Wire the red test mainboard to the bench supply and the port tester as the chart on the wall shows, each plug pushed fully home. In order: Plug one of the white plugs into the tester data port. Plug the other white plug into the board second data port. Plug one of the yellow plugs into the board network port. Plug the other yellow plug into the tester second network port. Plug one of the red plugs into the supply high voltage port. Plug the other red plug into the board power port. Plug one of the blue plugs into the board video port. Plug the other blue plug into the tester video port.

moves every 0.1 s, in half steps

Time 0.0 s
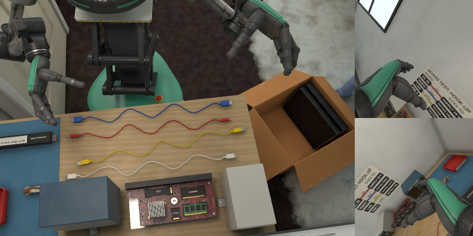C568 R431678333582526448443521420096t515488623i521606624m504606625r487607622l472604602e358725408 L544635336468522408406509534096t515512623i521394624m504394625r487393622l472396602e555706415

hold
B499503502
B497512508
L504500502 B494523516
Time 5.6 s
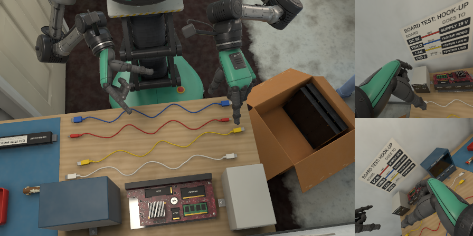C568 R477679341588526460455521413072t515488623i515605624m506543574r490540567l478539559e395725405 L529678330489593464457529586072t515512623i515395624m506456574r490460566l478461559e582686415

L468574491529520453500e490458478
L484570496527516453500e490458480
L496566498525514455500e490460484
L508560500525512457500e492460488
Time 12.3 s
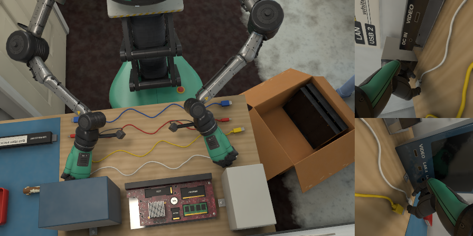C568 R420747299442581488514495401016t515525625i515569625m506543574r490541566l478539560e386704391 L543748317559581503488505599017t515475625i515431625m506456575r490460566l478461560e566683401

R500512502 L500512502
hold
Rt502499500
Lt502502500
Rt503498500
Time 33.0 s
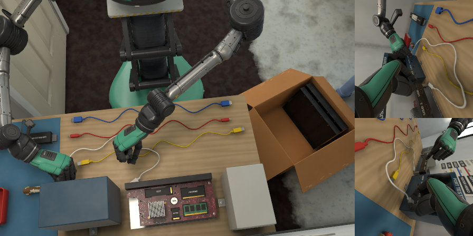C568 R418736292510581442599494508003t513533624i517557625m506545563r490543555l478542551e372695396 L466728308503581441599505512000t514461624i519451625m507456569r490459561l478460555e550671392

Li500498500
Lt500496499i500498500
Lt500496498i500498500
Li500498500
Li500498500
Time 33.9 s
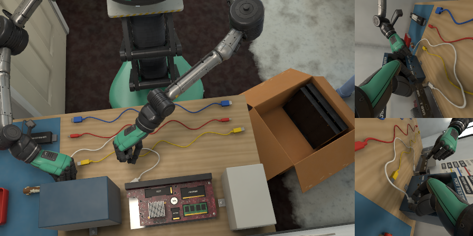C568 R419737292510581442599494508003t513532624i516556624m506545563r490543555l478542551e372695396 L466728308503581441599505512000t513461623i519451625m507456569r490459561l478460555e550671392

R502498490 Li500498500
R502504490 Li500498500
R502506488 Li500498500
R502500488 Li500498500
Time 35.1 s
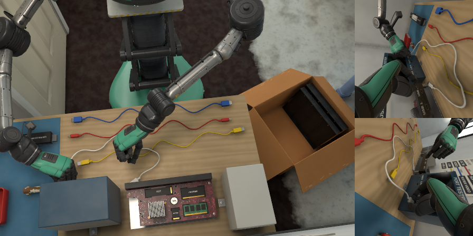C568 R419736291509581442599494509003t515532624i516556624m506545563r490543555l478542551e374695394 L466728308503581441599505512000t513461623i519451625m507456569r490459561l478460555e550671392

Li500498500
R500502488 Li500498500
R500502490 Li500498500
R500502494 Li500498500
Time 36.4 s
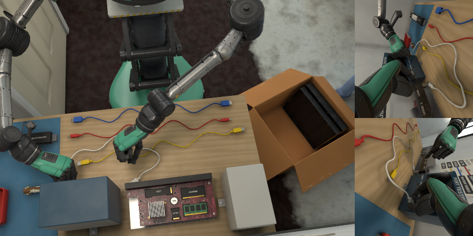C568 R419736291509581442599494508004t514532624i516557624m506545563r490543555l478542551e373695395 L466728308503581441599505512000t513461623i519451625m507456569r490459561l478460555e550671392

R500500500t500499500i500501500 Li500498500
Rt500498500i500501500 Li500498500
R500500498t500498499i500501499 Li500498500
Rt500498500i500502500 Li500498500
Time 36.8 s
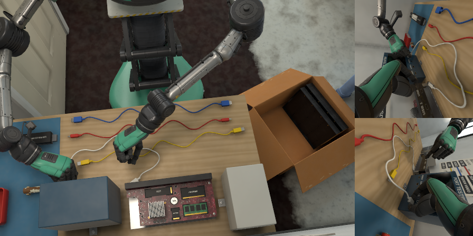C568 R419736291509581442599494508008t514529624i516559625m506545563r490543555l478542551e373695395 L466728308503581441599505512000t513461623i519451625m507456569r490459561l478460555e550671392

Rt500495500i499507500m500500502r500499502l500499501 Li500498500
Rt501496500i499509500m500499507r500498506l501498506 Li500498500
Rt501498500i499506501m500500506r500498504l500499504 Li500498500
Rm500497505r500498507l500499503 Li500498500
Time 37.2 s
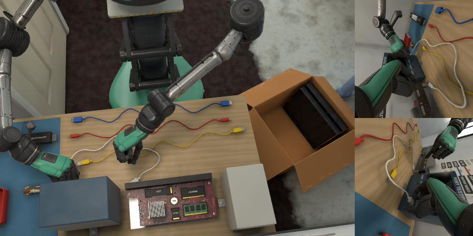C568 R419736291509581442599494508015t515526624i515568625m506544569r490541560l478540555e373695395 L466728308503581441599505512000t513461623i519451625m507456569r490459561l478460555e550671392

Rm500498504l501498503 Li500498500
Ri500499500m500499504r500499505l501498503 L502502500500502500500t500498499i500497500
Rr500500502 L506510498498508500500t501503500i500492501m500500502r500501502l500500502
Rr500500502l500500501 L510520494494514500500t500510501i499485502m500500505r500500502
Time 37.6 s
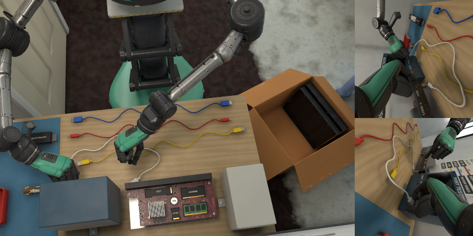C568 R419736291510581442599494508014t515526624i515567626m507542572r490540565l479538558e373695395 L467730308501580440600505508000t513463623i519449625m507457570r490459562l478460556e550672392

Rm500501502l500501501 L514526492492518500500t500512500i498481501m500500505r500499503
L514530492492520500500t500509500i497483501r500500502l500500502
Rl500501501 L516530492492522500500t501504500i498492499r500500502
L516532492494522500500t501500501i499499499
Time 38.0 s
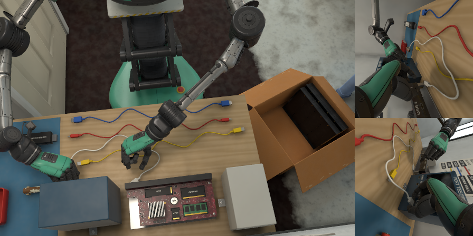C568 R419736291510581442599494508014t515526624i515567626m507543574r490540566l478539559e373695395 L470736306492577436600505493014t514473623i516432627m507456574r490459565l478460558e552681394

L516532492492522500500t501498501i500503499r500501501
L514532492492522498500r500501501l501501501
L512534490492520498500i499501500
L508536490494518500500t500499500
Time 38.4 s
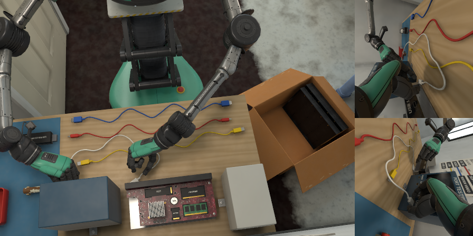C568 R419736291509581442599494508014t515526624i515567626m507543574r490540566l478539559e373695395 L472743303483573434598503478011t514471624i516435626m507456574r490460566l479461559e550691395

L506536492496512500500t500499500i499500500l500501501
L504530494496506500500
L502522498
L500516500
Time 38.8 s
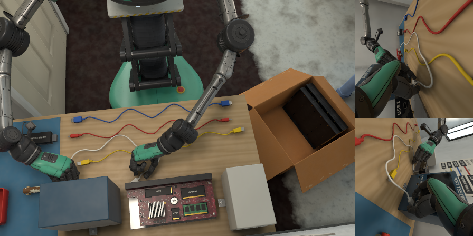C568 R419736291509581442599494508014t515526624i515567626m507543574r490540566l478539559e373695395 L473748302480572434597503474010t514470624i515435626m507456574r490460566l478461560e547697396

L500506500
Lt501499500
Li500501499
Lt502498500
Li500502499
Lt502497499i500503499
Lt502492498i501508498m500500498r500500498l501499498
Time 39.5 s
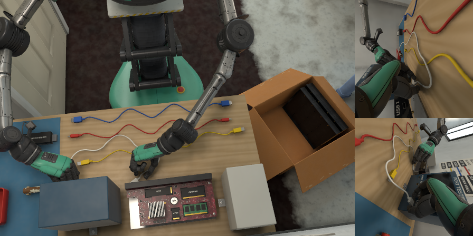C568 R419736291509581442599494508014t515526624i515567626m507543574r490540566l478539559e373695395 L473749302480572433597503474008t513470624i515436625m507456574r490460566l478461560e547697396

L500498500t503486496i502513496m500500497r500500497
Lt503485495i503514495m500500497l501499497
L500500500t501492498i501507498m500500497r500500497l501500497
Lt500501501i500500501m500500497r500500497
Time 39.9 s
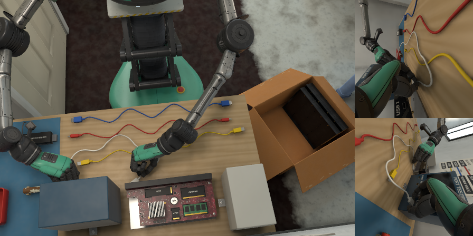C568 R419736291510581442599494508014t515526624i515567626m507543574r490540566l478539559e373695395 L473749302480572433597503474000t516459621i517446622m507456571r490460563l479460557e547697396

L500502500t500503501i499499501m500500497l500500498
L500502500t500501501i500500501m500500497r500500497l500500498
Lt500498500i500502500m500500497l500500498
L500500504500498500500t501496499i501503499m500500497r500499497l500499498
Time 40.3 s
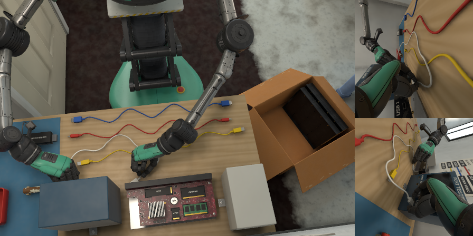C568 R419736291509581442599494508014t515526624i515567626m507543574r490540566l478539559e373695395 L473749302480572433597503474000t515461623i517447623m507456567r491460559l479460554e546697396

L498500510502494500500t501493498i501506498m500500497l500499498
L496500516502490500500t501492497i501508497e522482500
L494498520502486498500t501491497i501509497m500499498r499499499l500499499e524476499
L494498518502486498500t501490497r499499499l500499499e520476498
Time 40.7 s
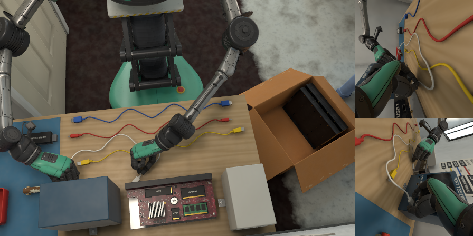C568 R419736291509581442599494508014t515526624i515567626m507543574r490540566l478539559e373695395 L472749305485573433598503481000t515459622i517448623m507456564r490459557l479459552e551694397

L492498514502486500500t501492498i501507498
L494498512502486500500t501494498i501505498r500499499
L494498510502486500500t500498500i500502500
L494498508502486500500
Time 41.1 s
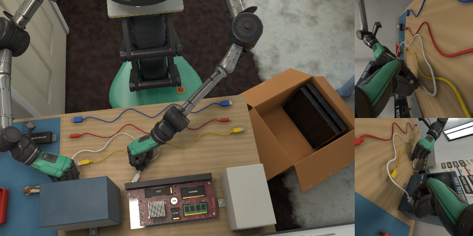C568 R419736291510581442599494508014t515526624i515567626m507543574r490540566l478539559e373695395 L471749308492574433600503491000t515459623i517448624m507455563r490458556l478458551e553689396

L494498508502486502500
L494498508502486502500t501496499i501503499
L494498508502486500500i501504499e490458490
L492498508502486500500e490466492
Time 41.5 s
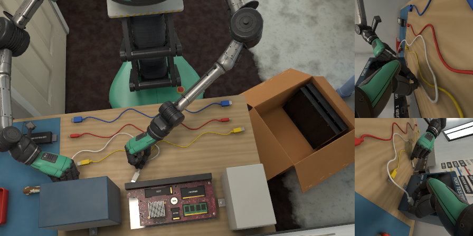C568 R419736291509581442599494508014t515526624i515567626m507543574r490540566l478539559e373695395 L470749309498575433600504501000t515458623i517448624m507455563r490458556l478458551e552682394

L494498510504486500500t501495498e494486496
L494500510504486500500t501496499e500508500
L494500508502484500500e502518504
L494500506502484502500e502524504
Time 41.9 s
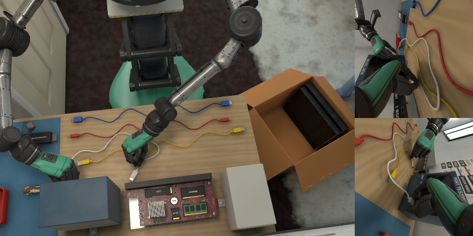C568 R419736291509581442599494508014t515526624i515567626m507543574r490540566l478539559e373695395 L469749311505576435599503512000t515458623i517448624m507455563r490458556l478458551e551682394

L496498506502486500500t501495498i500505498
L496500508502486500500t501496499i500504499
L494498508502486500500
L494498506502486500500
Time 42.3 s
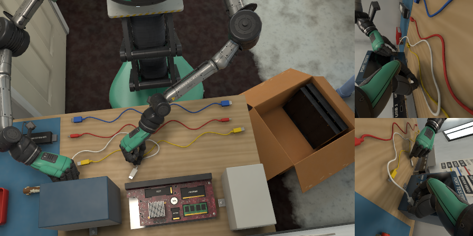C568 R419736291510581442599494508014t515526624i515567626m507543574r490540566l478539559e373695395 L468749312511577437598503521000t514458623i517448625m507455563r490458556l478458551e551686394

L494498506502488500500t502495498i501505498
L496500506500490500500t502494498
hold
L500500502500498500500
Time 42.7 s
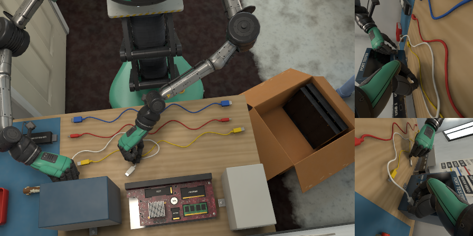C568 R419736291509581442599494508014t515526624i515567626m507543574r490540566l478539559e373695395 L467748314516578439596503529000t514459623i517448625m507455563r490458556l478458551e551688395

hold
hold
R500482506t500499500i500502500 L500498500t501496499i500504499m500500501r500500501l500500501
R502466514 L500494500t501503500i499496500m500502503r500501504l501502502
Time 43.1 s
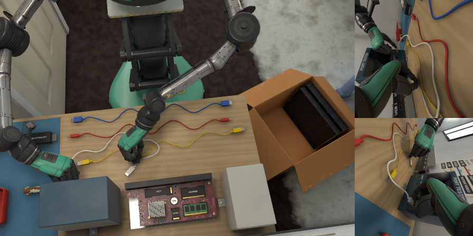C568 R419735291510581442599494509015t515526624i515568626m507543574r490540566l478539559e373694395 L467748314516578439596503529000t514459623i517448625m507455563r490458556l478458551e551688395

R515460524500506500500i500501500e470480519 L502490500t501513501i499487501m499500506r500503505l501502505
R531466535500512500500 L504484502t501516501i498484500m500501506r500500506l501503505
R545476541500516500500 L510472504r500501504l500501506
R553484541500520500500 L518458506i499493500m500500502
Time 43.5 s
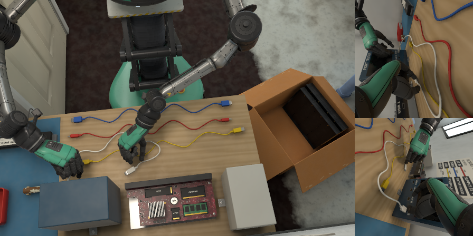C568 R425728298505581441600495501016t514525624i515569626m507543574r490540566l478539559e366691400 L468745314516578439596503529013t515473624i515434625m507456570r490459563l479462557e552686395

R557494533500524500500 L536448509500502500500m500500502r500500502
R559496525500526500500 L558442509502506502500r500500502
R560502517500526500500 L582450508504510502500m500500502r500500502
R560504511500528500500 L598458504504512502500m500500502
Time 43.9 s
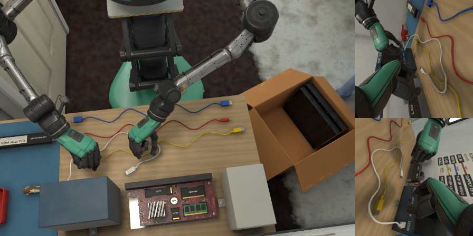C568 R435728303496581441599495485016t515525624i515569626m507543574r490540566l478539559e365690400 L477735316513578439596504526017t515475624i515431625m507456571r490460565l479461559e564678399

R558508505500530500500 L606462504504514502500
R558510503500530500500 L604464504504514502500m500500502
R558510501500530500500 L596466504504512502500e553474545
R556510501500530500500 L584472504504510502500
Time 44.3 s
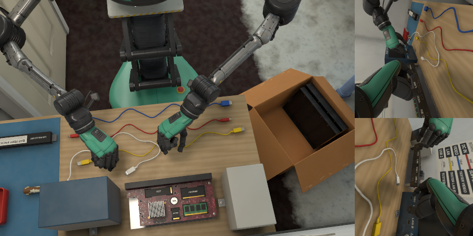C568 R448730304482581444593495463016t515525624i515569626m507543574r490540566l478539559e372693395 L500727317506580440599505516017t515475624i515431625m507457574r490460566l479461559e577671408

R556510501498530500500 L566478501504508502500
R556514501498530500500 L546488501504506500500
R554518499498530500500e559522471 L522492498
R548524499500528500500 L508498500
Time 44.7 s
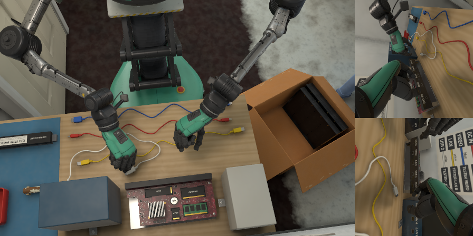C568 R460733304471581449582494444016t515525624i515569626m507543574r490540566l478539559e384698389 L510723317503581441599505512017t515475624i515431625m507457574r490460566l479461559e582672413

R536526501500522500500
R526524503500514500500 L500498500
R514516502
R504506500498502502500
